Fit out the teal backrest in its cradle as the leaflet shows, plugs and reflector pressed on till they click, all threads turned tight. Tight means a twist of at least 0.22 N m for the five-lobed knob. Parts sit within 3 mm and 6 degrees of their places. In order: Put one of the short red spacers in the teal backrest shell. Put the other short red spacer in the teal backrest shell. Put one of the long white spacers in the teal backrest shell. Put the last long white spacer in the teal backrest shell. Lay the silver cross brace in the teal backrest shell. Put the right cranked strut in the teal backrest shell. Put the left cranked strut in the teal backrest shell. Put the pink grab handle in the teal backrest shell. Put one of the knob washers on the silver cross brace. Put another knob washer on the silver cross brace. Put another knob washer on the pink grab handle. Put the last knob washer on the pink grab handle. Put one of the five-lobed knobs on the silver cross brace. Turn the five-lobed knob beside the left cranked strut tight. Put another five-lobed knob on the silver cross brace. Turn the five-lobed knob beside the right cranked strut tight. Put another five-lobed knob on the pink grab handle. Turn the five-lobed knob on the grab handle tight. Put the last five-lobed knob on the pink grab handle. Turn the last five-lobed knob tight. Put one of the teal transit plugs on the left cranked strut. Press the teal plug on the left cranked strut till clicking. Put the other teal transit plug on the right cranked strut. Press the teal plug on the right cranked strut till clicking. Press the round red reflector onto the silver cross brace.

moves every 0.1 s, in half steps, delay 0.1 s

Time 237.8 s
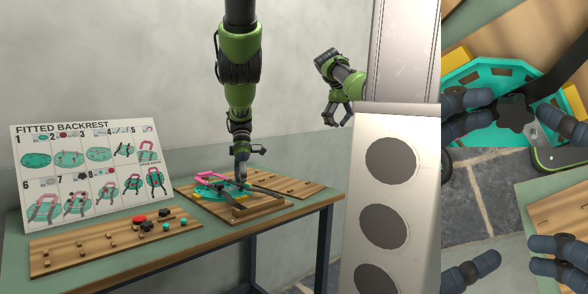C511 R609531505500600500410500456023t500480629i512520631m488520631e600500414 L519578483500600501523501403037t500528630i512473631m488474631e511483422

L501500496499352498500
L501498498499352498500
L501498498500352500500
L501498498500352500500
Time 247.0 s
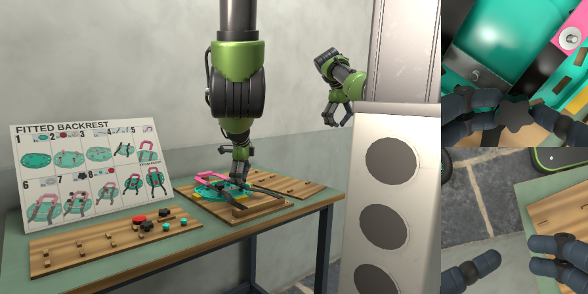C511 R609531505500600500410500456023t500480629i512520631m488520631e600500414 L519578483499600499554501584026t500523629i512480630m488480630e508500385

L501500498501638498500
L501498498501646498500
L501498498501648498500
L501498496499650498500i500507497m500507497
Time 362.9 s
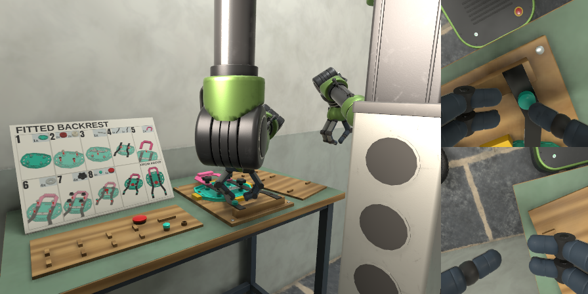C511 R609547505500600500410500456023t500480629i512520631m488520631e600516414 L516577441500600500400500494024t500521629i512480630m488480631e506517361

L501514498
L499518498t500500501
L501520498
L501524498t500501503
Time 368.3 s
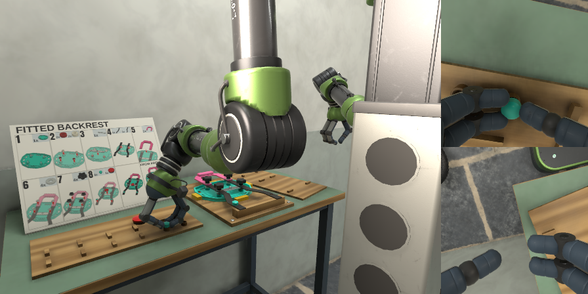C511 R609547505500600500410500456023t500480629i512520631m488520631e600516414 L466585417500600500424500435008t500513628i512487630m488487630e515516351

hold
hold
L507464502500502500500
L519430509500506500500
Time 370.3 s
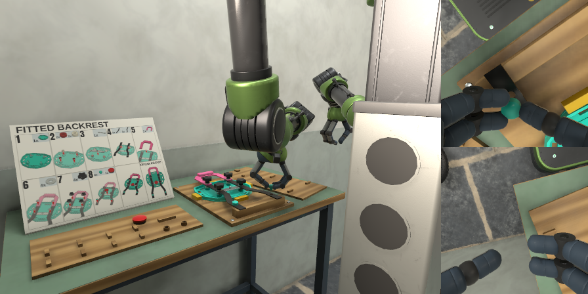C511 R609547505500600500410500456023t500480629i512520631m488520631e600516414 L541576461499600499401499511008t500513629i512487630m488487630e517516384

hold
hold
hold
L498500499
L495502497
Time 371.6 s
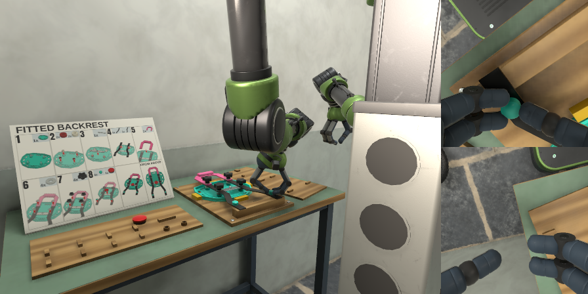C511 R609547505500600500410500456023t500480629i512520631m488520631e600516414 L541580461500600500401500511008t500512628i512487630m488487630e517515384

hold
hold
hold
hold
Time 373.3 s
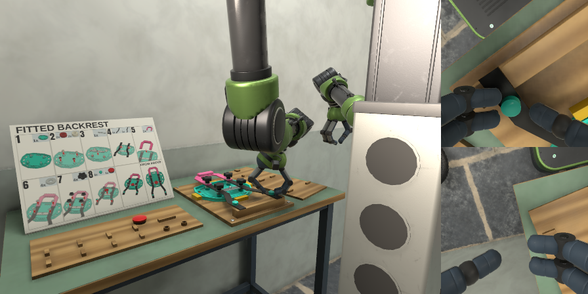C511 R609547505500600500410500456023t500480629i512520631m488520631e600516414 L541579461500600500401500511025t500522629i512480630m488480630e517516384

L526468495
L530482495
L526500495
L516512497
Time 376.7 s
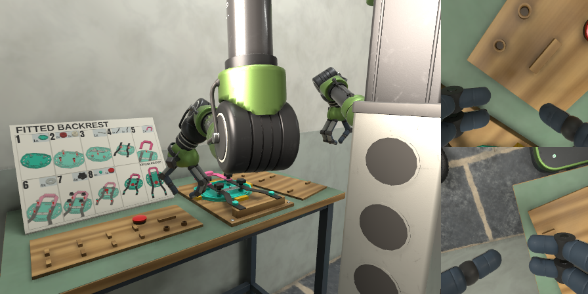C511 R609547505500600500410500456023t500480629i512520631m488520631e600516415 L469572436501600499409502542043t500531629i512471630m488470631e515516349

L362520457501516504500
L399536469501512502500
L440548480
L474542491
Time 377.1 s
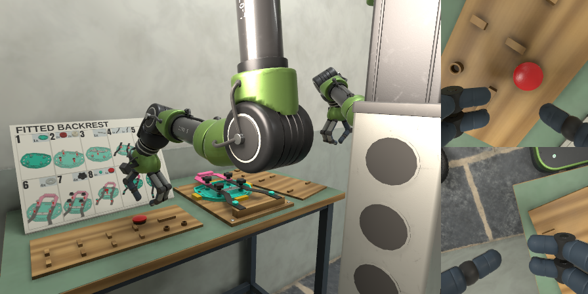C511 R609547505500600500410500456023t500480629i512520631m488520631e600516414 L447577429501600500413501550043t500531629i512471630m488470631e518516355

hold
hold
hold
hold
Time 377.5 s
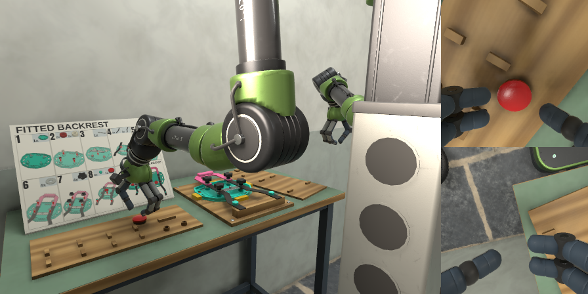C511 R609547505500600500410500456023t500480629i512520631m488520631e600516414 L446580429500600500413500550043t500531629i512471630m488470631e518516355

L500514500
L501530502
L501538502
L501536502
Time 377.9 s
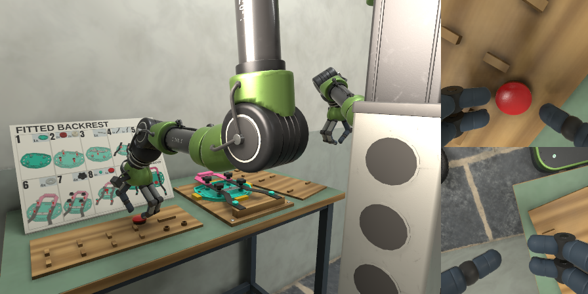C511 R609547505500600500410500456023t500480629i512520631m488520631e600516414 L446583429500600499413500550043t500531629i512471630m488470631e517517356

L500524500
hold
hold
Lt500496500i500504500m500504500
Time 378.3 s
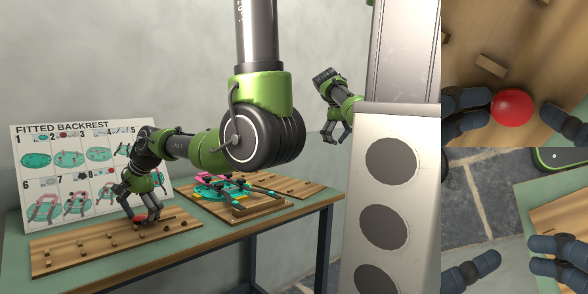C511 R609547505500600500410500456023t500480629i512520631m488520631e600516414 L446587429500600500413500550043t500531629i512471630m488470631e517517356

Lt500495500i500505500m500505500
Lt500495500i500505500m500505500
Lt500495500i500505500m500505500
Lt500495500i500505500m500505500
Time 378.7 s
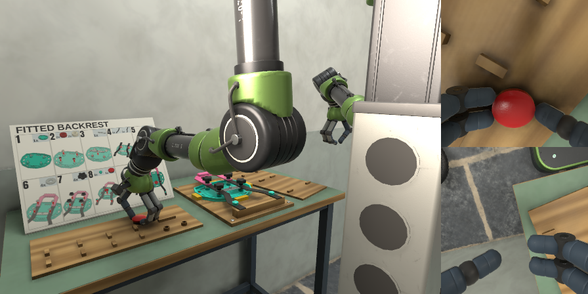C511 R609547505500600500410500456023t500480629i512520631m488520631e600516414 L446587429500600500413500550033t500526629i512476631m488476631e517517356

Lt500501500i500499500m500505500
Lt500498498i500502499m500501499
Lt500494497i500504498m500502498
hold
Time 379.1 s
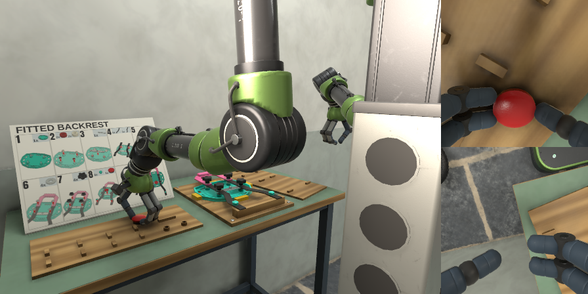C511 R609547505500600500410500456023t500480629i512520631m488520631e600516414 L446587429500600500413500550031t500525629i512476630m488477630e517517356

L501496498m500503499
L501494498
hold
hold
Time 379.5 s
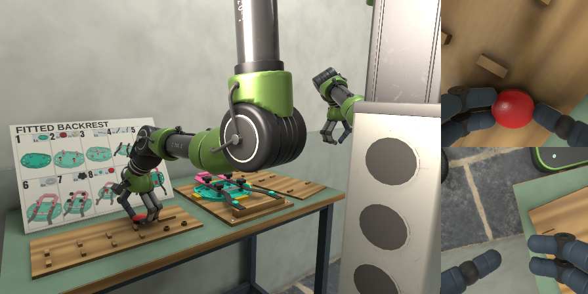C511 R609547505500600500410500456023t500480629i512520631m488520631e600516414 L446586429500600500413500550031t500524629i512476630m488477630e517517356

hold
L500466500
L502432501m500504498
L516394512i500505498
L536384525t500495498
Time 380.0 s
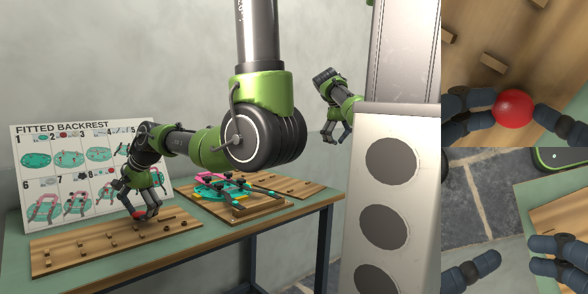C511 R609547505500600500410500456023t500480629i512520631m488520631e600516414 L446580429500600500413500550031t500524629i512476630m488477630e517516355

L568406549m500504499
L597442570500502500500t500494497
L619476586i500505498m500505498
L627492592i500506498
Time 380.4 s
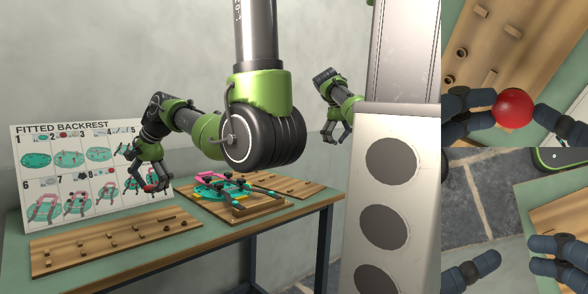C511 R609547505500600500410500456023t500480629i512520631m488520631e600516415 L458565438499600500414500550030t500524628i512476630m488477630e514517354

L629498594t500494498
L629500594
L627500594502502499500
L627500594
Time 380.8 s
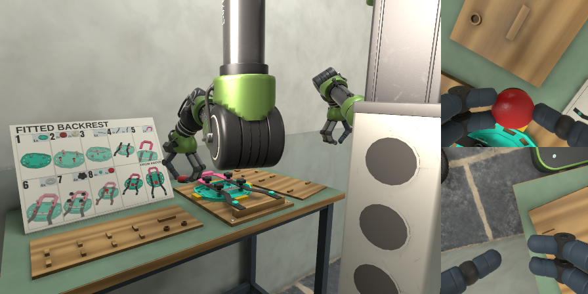C511 R609547505500600500410501456023t500480629i512520631m488520631e600516414 L479565454499600499414500551030t500524629i512477630m488477630e508517362

L629500594
L626504590501502498500
L610524578
L589546564
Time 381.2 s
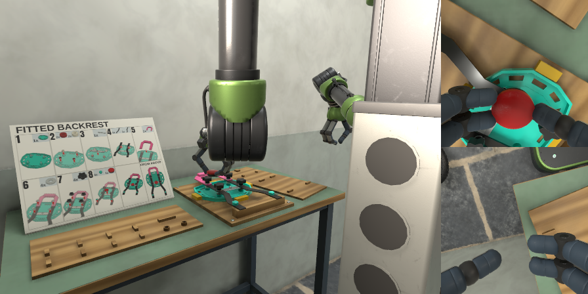C511 R609547505500600500410500456023t500480629i512520631m488520631e600516414 L500565470499600500414499552030t500524629i512477630m488477630e509517377

L557560538
L528558519
L509540504
hold
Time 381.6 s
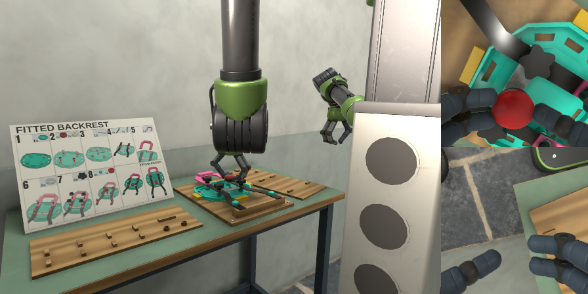C511 R609547505500600500410500456023t500480629i512520631m488520631e600516414 L510575477499600500415500552030t500524629i512477630m488477630e511516383

hold
hold
L499500498
hold
hold
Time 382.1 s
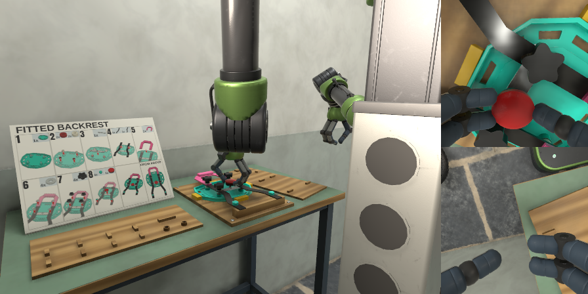C511 R609547505500600500410500456023t500480629i512520631m488520631e600516414 L510576477500600500415500552030t500524629i512477630m488477630e511516383

L497502497
L497504497
L498508494
L499508496
L499510496
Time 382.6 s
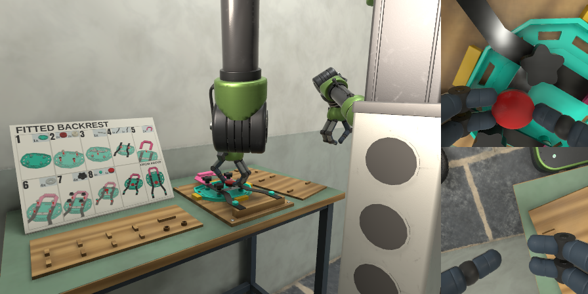C511 R609547505500600500410500456023t500480629i512520631m488520631e600516414 L510577477500600500415500552030t500524629i512477630m488477630e510516382

L499510498
L499510498
L499510498
L499510498
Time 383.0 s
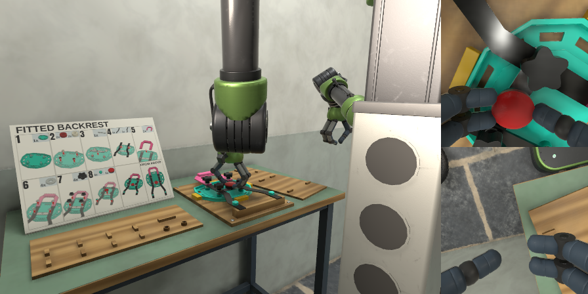C511 R609547505500600500410500456023t500480629i512520631m488520631e600516414 L509579477500600500415500552030t500524629i512477630m488477630e510516382

hold
L501504498
hold
hold
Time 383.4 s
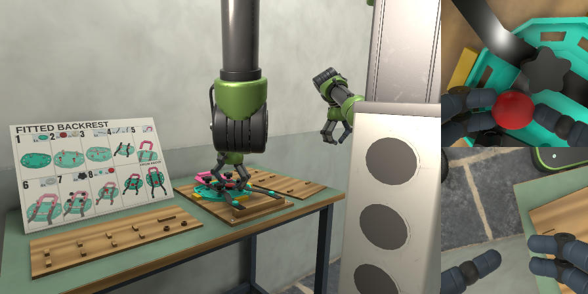C511 R609547505500600500410500456023t500480629i512520631m488520631e600516414 L510580477500600500415500552030t500524629i512477630m488477629e510516383

L499498498
hold
hold
L499500498
L499498498
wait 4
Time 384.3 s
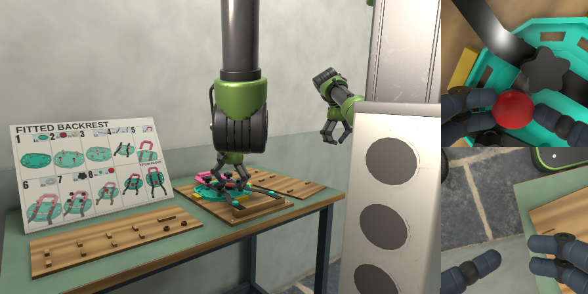C511 R609547505500600500410500456023t500480629i512520631m488520631e600516415 L509580477500600500415500552032t500525629i512476630m488477630e510516383

Lt500497499i500503499m500502499
Lt500500499i500501500m500501500
Lt500501500i500499500m500499500
Lt500503500i500497500m500497500
Lt500504500i500496500m500496500
Lt500504500i500496500m500496500
Lm500497500
Li500498500m500498500
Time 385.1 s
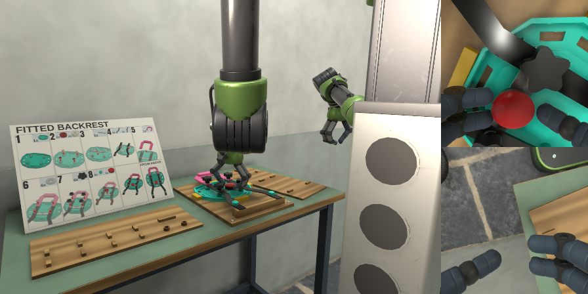C511 R609547505500600500410500456023t500480629i512520631m488520631e600516414 L509580477500600500415500552041t500530629i512472630m488472630e510516383

L501492498
L501478498m500499501
L501472498t500492501i500508501m500508501
L501478496t500489501i500511501m500512501
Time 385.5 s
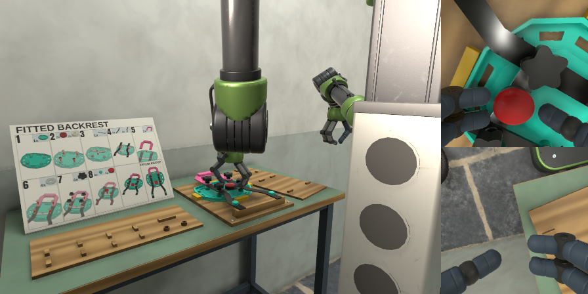C511 R609547505500600500410500456023t500480629i512520631m488520631e600516414 L510577477500600500415500552039t500529629i512472630m488472631e510516382

Lt500488500i500512500m500512500
Lt500488500i500512500m500512500
L501504498t500497499i500502499m500502499
L501512498t500498500i500503500m500503500
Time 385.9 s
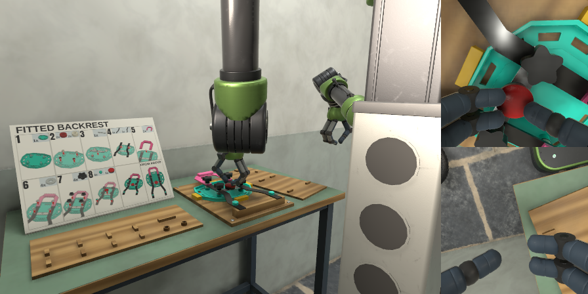C511 R609547505500600500410500456023t500480629i512520631m488520631e600516414 L510576477500600500415500552012t500515629i512485631m488486631e510516382

L501516498t500498499i500502499m500502499
L501520498t500496499i500504499m500504499
L501524496t500494498i500505498m500505498
L501526496t500495498
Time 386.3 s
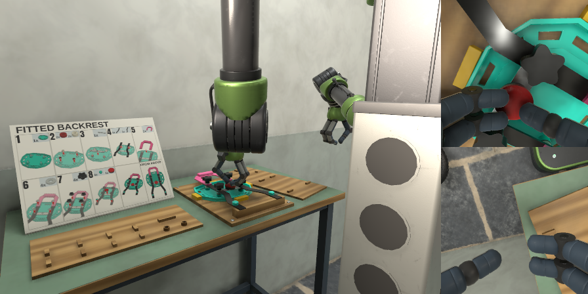C511 R609547504500600500410500456023t500480629i512520631m488520631e600516414 L510577477500600501415499552005t500511626i512487629m488489629e510516383

L499526496
Lt500499501m500502500
L497522497
hold
hold
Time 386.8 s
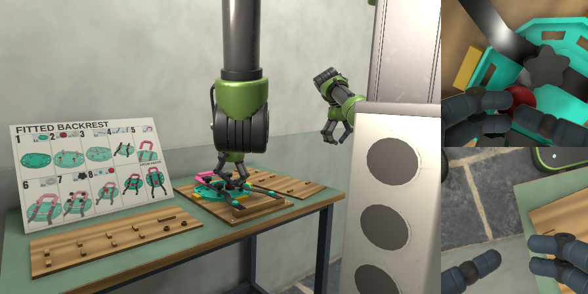C511 R609547504500600501410500456023t500480629i512520631m488520631e600516414 L510578477500600501415500552000t500508624i512490626m488491627e511516383

L497508497
L497492497t500501502m500501502
L495462491t500509509i500496506m500495506
L492430479t500525517i500477516m500476516
L484406446t500535517i500468516m500468516
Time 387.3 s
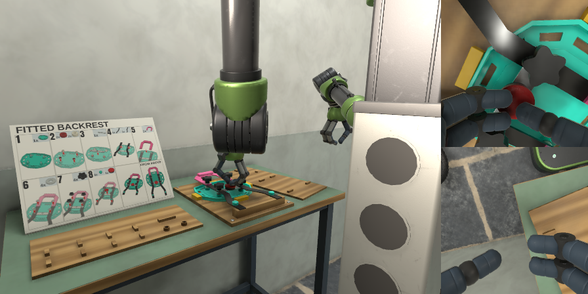C511 R609548505500600500410500456023t500480629i512520631m488520631e600517415 L509573476500600500415500552017t500518634i512483635m488484635e510517381

L475404407t500528511m500473510
L466410377t500519504i500481504m500481504
L460416364i500490502
L459424368
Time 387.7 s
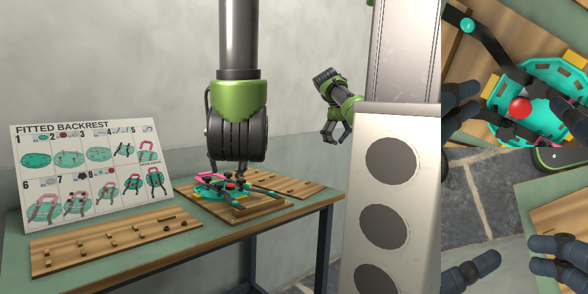C511 R609547505500600500410500456023t500480629i512520631m488520631e600516414 L505558459500600501415500552076t500547645i512454646m488454646e508518365

L462432378
L471446400498500501500
L478460425
L489476455
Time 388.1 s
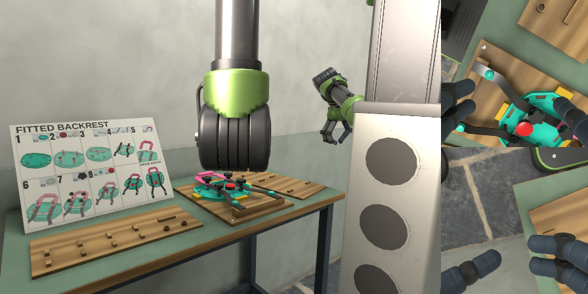C511 R609547505500600500410500456023t500480629i512520631m488520631e600516415 L499548441500600501415500552079t500549645i512452647m488453646e506516349

hold
hold
hold
hold
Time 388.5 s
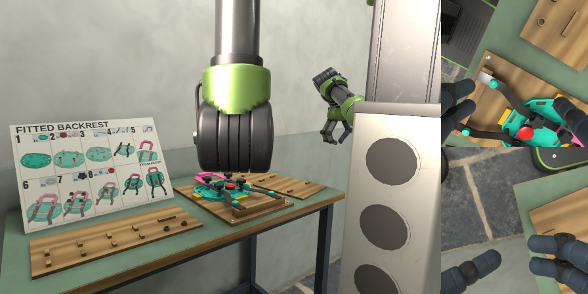C511 R609547505500600500410500456023t500480629i512520631m488520631e600516415 L499546439500600500415500552079t500549645i512452647m488453646e506516347

hold
hold
hold
hold
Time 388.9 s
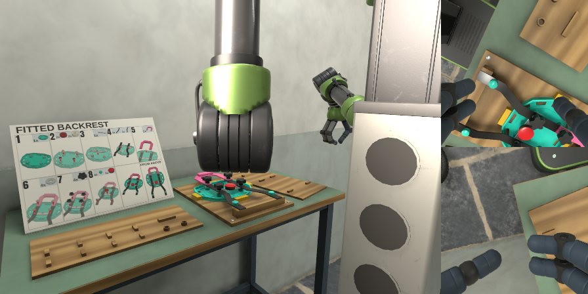C511 R609547505500600500410500456023t500480629i512520631m488520631e600516414 L499546439500600500415500552079t500549645i512452647m488453646e506516347

hold
hold
hold
hold
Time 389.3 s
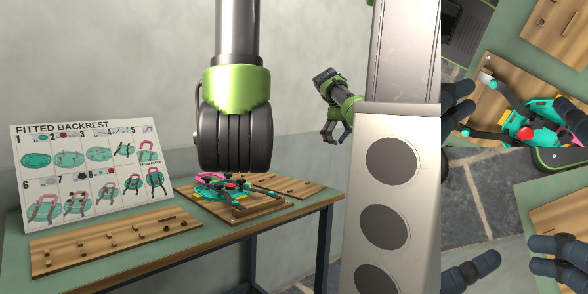C511 R609547505500600500410500456023t500480629i512520631m488520631e600516414 L499546439500600500415500552079t500549645i512452647m488453646e506516347

done
